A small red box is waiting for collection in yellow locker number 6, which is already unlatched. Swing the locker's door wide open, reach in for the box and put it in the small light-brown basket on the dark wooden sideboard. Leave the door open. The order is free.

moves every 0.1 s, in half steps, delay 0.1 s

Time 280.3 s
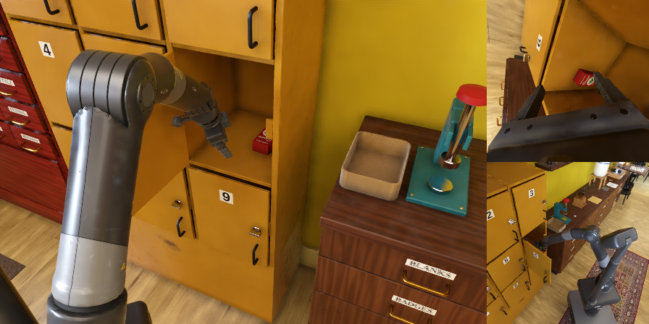C539 R482669485522587545476461589096e451564370

R529532532491476483500
R535532535488472481500
R537532539488470481500
R537530541488468481500
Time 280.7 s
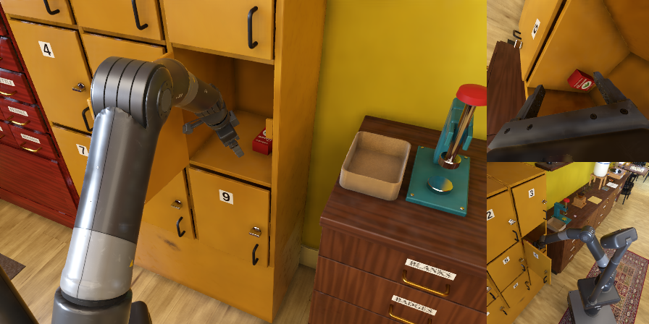C539 R489675492525587542456472585096e455570378

R537528541488468481500
R541526543488470481500
R542524547491470483500
R546522549491470483500
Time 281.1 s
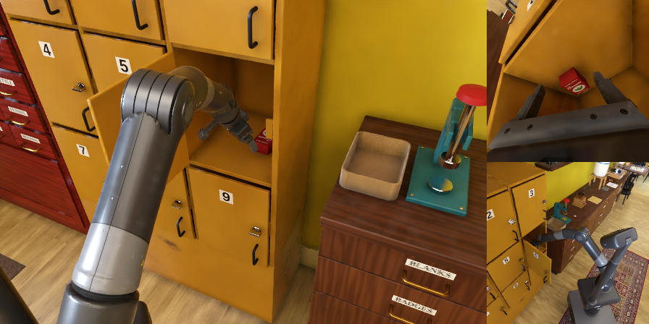C539 R497681502527587540435486575096e462579386

R548520552491470483500
R551518558490470481500
R553516560491474485500
R547514557493478487500
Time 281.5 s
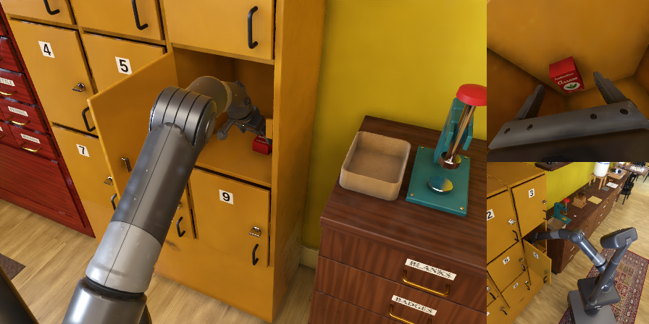C539 R508685513529587540420500560096e469592394

R538510543495486492500
R524506528498490494500
R513502511500496498500
hold
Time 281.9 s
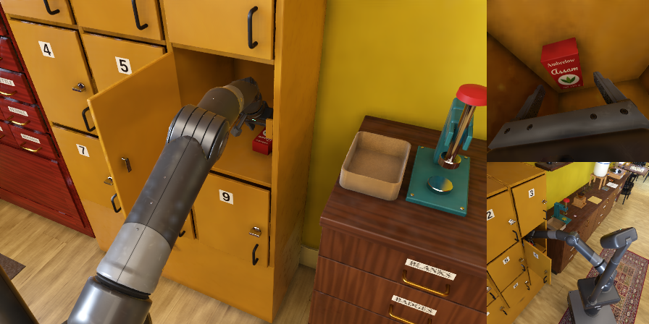C539 R515687522530587539414506551096e474606401

hold
hold
hold
R498508498
R498520500
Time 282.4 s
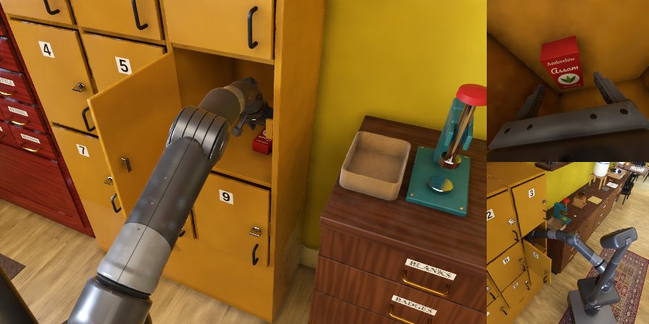C539 R515687522530587540414506551096e474606401

R500534500498500500500
R502540500498502500500
R504538500498502500500
R500526498
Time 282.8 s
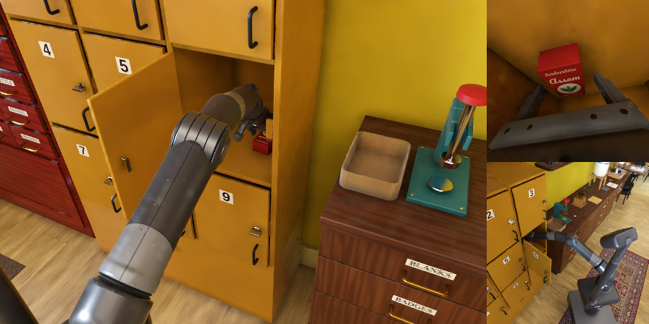C539 R516694523530588538415506552096e475611404

R500514496
hold
hold
hold
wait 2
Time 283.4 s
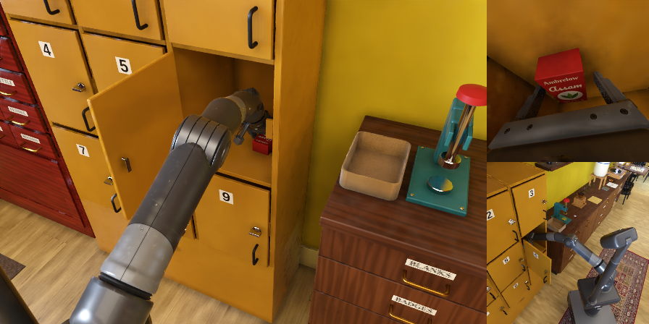C539 R516697523530588538415506552096e475613405

R498498496
hold
R498498496
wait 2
R498500496500500500460
R498500496500500500460
R498500496500500500460
hold
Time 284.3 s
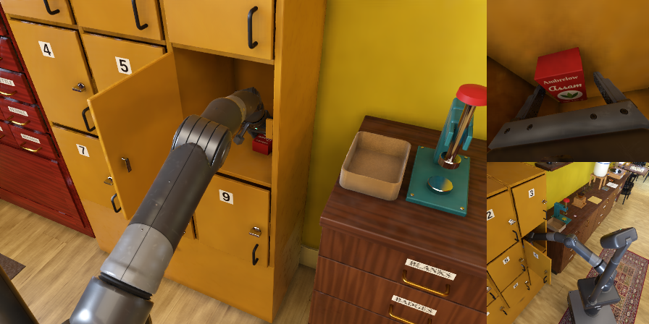C539 R516697523530588538415506552096e475613405

R498498494500500500460
R498498494500500500468
hold
R498500496
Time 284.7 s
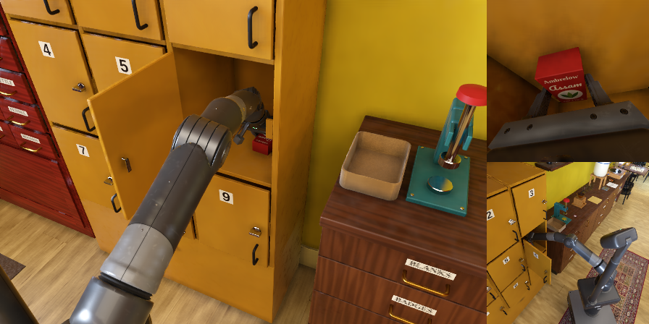C539 R516697523529588538415506552062e475613405

hold
hold
R495494492
R493484485498500500500
R486470471496500500490
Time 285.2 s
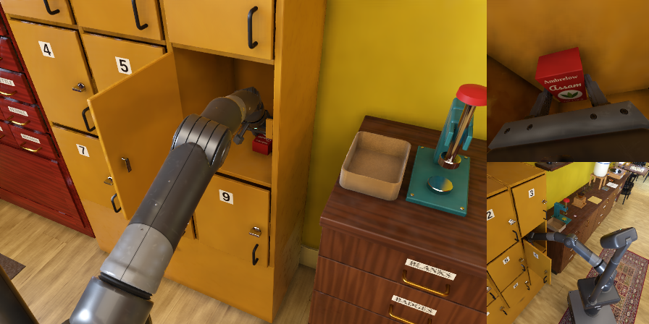C539 R516696523529588537415506552060e475613405

R474460454490500501500
R461452435486498503500
R447450418480496504500
R437450409478492506500
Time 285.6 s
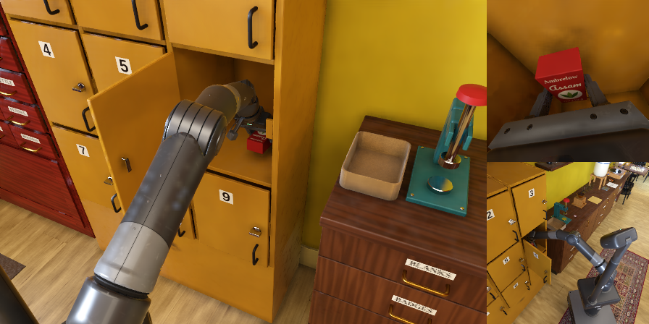C539 R510688513528591531414509551060e473602400

R428454405479490508500
R430456401481488508500
R432458399483486507500e500448452
R444458394483484509500e506450447
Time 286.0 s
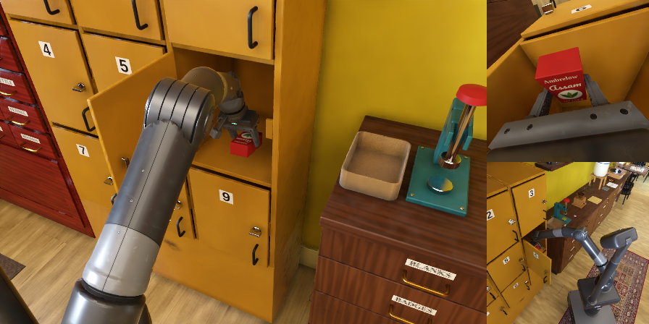C539 R497679494522595520410512543060e469585388

R457458389485484509500e506452443
R471458386487484509500e505454437
R489460385489486509500
R509462385489488509500
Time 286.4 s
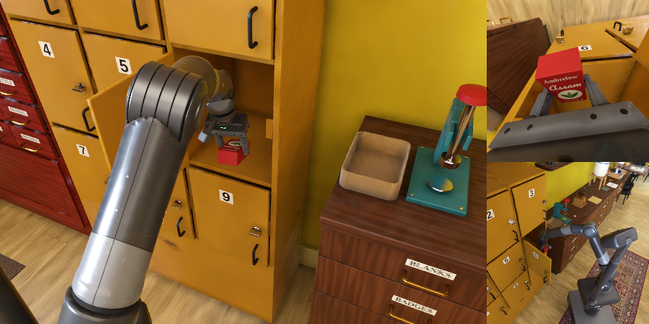C539 R489670472515598513406510531060e469571373

R527462388491490507500
R548460396494490506500
R565460407498492504500
R582462423500492504500
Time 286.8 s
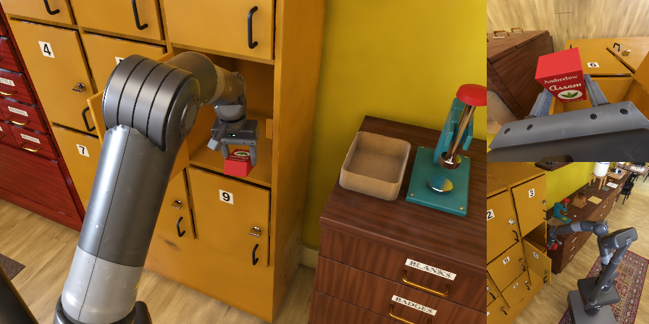C539 R496662451509599509403507524060e468561355

R594464444502492502500
R607466463506492502500
R611468479510492499500
R616472493512494499500
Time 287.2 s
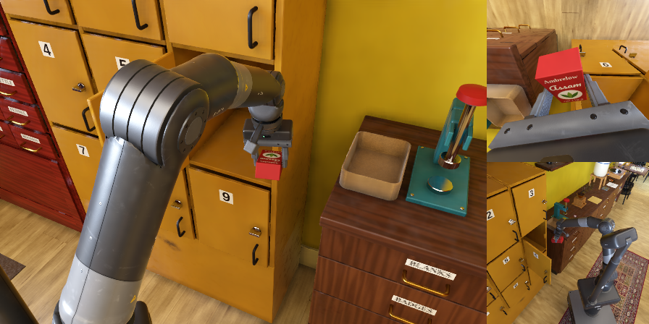C539 R516655441507599513402505518060e471558345

R615476505514494497500
R615480513514494497500
R616482519516494497500
R616488525518496497500e586560523
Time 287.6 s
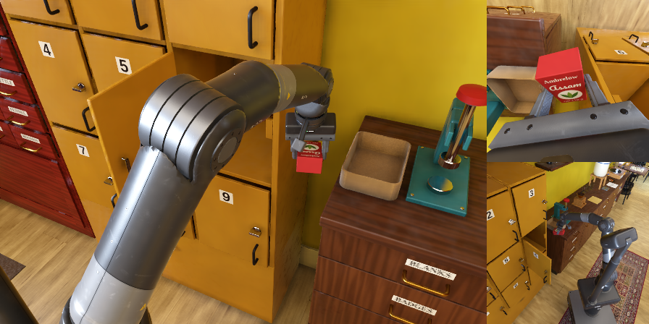C539 R540650443508597522401505514060e482563344

R615492529520496496500
R615498533520496496500
R613504535522494496500
R607510534520494494500
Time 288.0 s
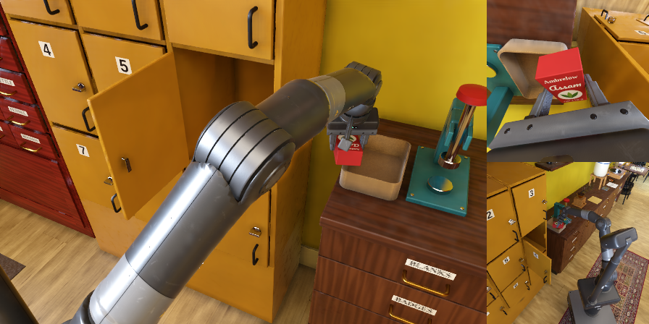C539 R564649450508594534401505512060e497573346

R597516531518496495500
R576518526516498497500
R553516516512498497500
R531510508508498497500
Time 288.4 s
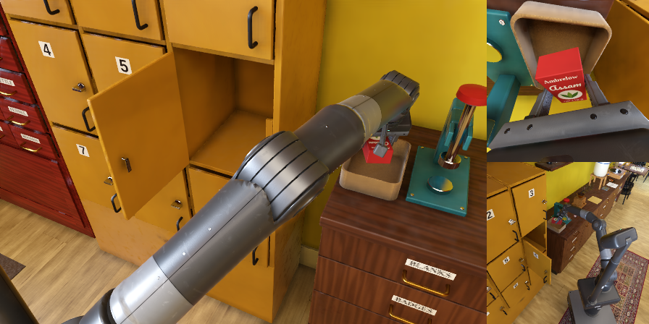C539 R583653456509589545401506509060e509587350

hold
hold
hold
hold
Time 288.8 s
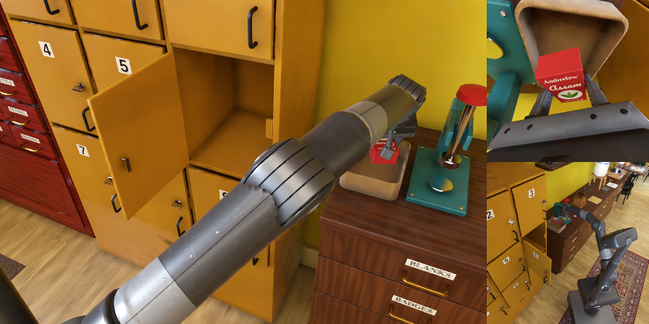C539 R586654457510588547401506509060e512591351

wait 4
R496514498500502500500
R494532498500504500500
R492554499502504500500
R494562498502504500500
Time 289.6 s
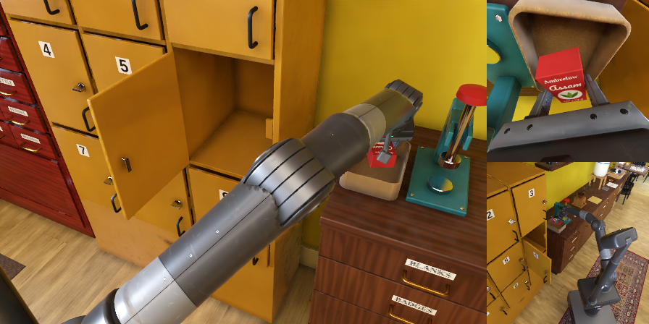C539 R585658457511588546401506511060e512591351

R496566498
R496558498
R498544496
R498528496
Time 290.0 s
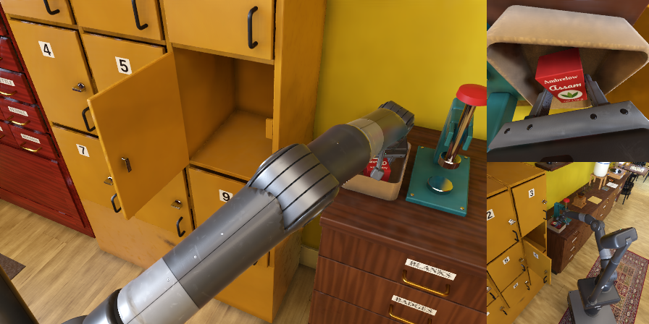C539 R584671457511588547401506512060e514594351

R500512496
hold
hold
R498500496
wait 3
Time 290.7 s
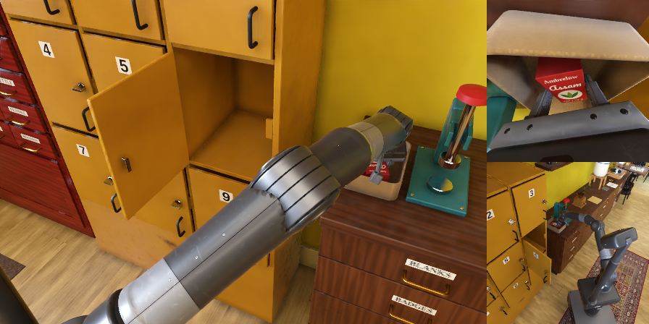C539 R584673457511588547401506512060e514595351

hold
hold
hold
hold
R498500496500500500516
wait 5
R498498496
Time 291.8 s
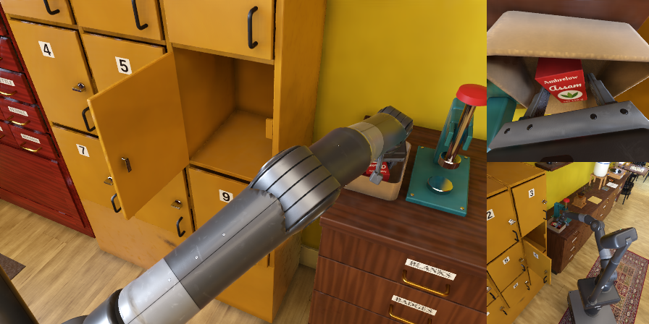C539 R584673457511588547401506512076e514595351

R497488492
R495474488
R492450481
R488432475
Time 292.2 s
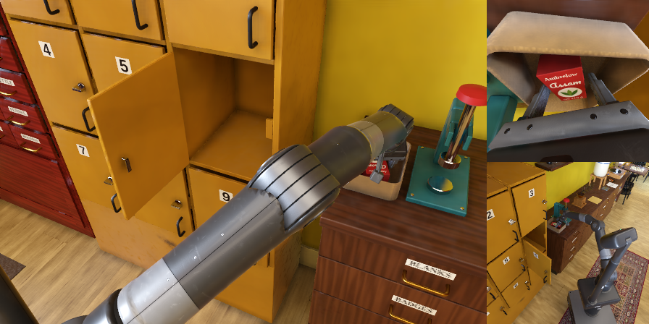C539 R584670457511588547401506512076e514593350

R479414466
R471408462
R465416459
R463434461500500500500
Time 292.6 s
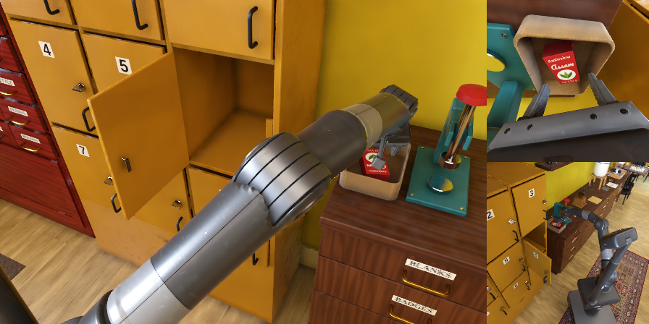C539 R581654451511588547401506512076e508583344

R469456464
R476474476
R487490485
hold
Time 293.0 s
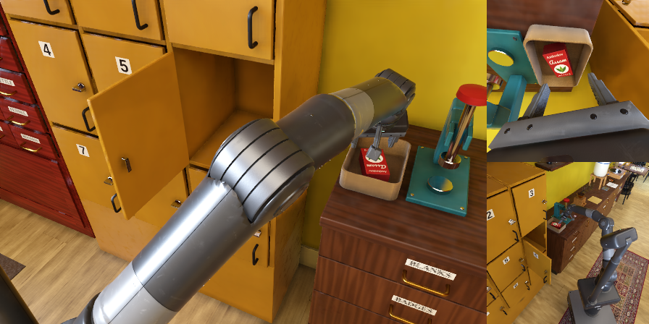C539 R575644445512588547401507512076e501575338

R498500496
hold
hold
hold
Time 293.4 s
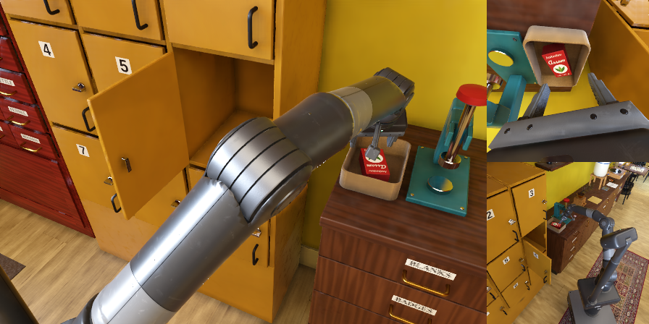C539 R574643444511588547401506512076e501574338

hold
hold
hold
hold
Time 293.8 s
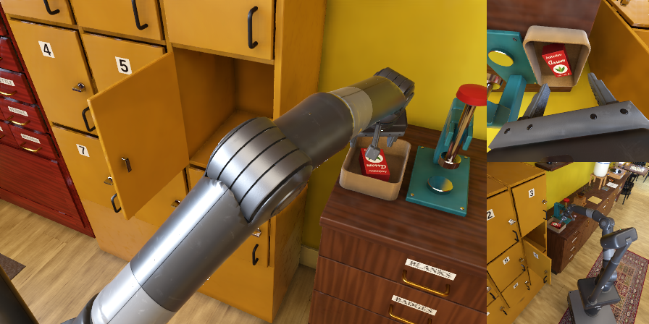C539 R574643444511588547401506512076e501574338

hold
hold
hold
hold
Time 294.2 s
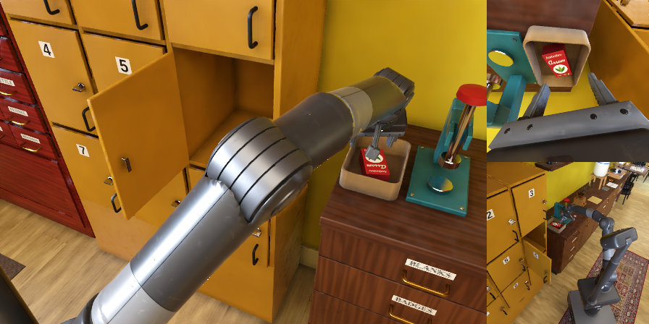C539 R574643444511588547401506512076e501574338

hold
hold
hold
hold
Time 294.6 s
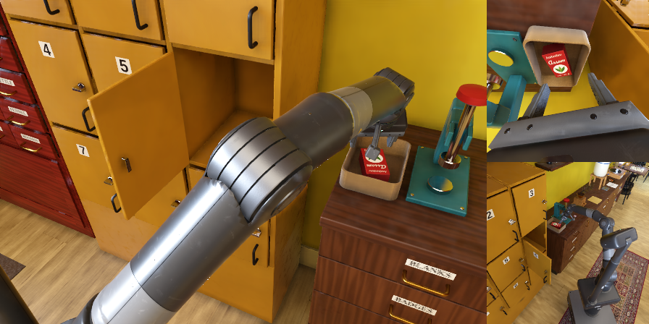C539 R574643444511588547401506512076e501574338

done
